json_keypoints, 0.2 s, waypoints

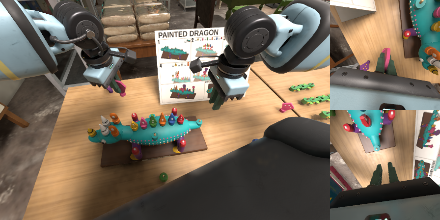R 381 -279 158, -1 -1 -100, 97 -24 0, 18. L 567 -9 163, 14 -12 -98, -75 64 -18, 5. Base. Camera 199 -29 473, 56 -24 -80, -39 -92 0
{"right": {"points": [382.2, -278.5, 278.4, 363.1, -274.9, 158.5, 399.7, -283.8, 158.3]}, "left": {"points": [550.3, 5.3, 280.9, 557.1, -1.1, 160.6, 576.1, -17.2, 165.2]}, "base": [0.0, 0.0, 0.000]}

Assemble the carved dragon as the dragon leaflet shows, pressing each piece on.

{"right": {"points": [382.2, -278.3, 278.5, 363.1, -274.8, 158.5, 399.7, -283.7, 158.4]}, "left": {"points": [496.3, -11.9, 312.5, 504.9, -18.3, 192.6, 521.4, -29.1, 196.0]}, "base": [-0.1, 0.2, 0.000]}
